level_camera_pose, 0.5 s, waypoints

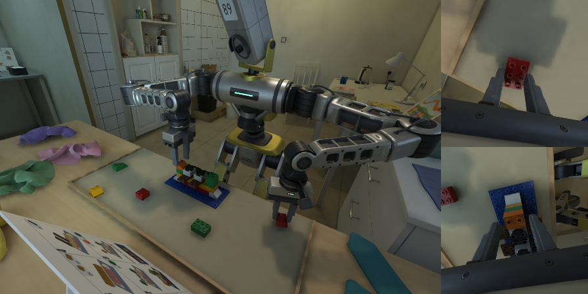R -120 386 593, 0 100 0, 51 0 86, 45. L 205 456 415, 0 100 0, -98 0 18, 31. Base. Camera 493, 2 49 87, 100 -5 0
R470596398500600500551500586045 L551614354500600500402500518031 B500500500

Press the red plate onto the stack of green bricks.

R445597404500600500497500600045 L531601364500600500404500473000
